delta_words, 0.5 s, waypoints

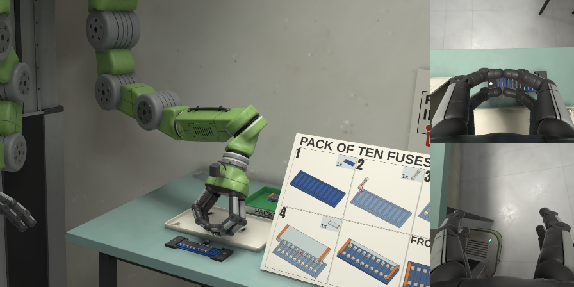R -416 533 1168, 53 82 -19, -51 13 -85, 126, tips 18 -74 147, 18 74 147, -18 74 147, -18 -74 147. L 17 539 1249, -26 86 -44, -85 1 52, 0, tips 18 8 131, 18 -5 131, -18 -8 131, -18 9 131. Base. Camera 590, 1 26 97, 100 -4 0

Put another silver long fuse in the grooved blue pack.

R right 0 tipaway 0 L left 29 down 12 near 43 tipnear 3 ccw 3 tipleft 3 open 1t500499499i500502498m500505498r500496498 B500500500
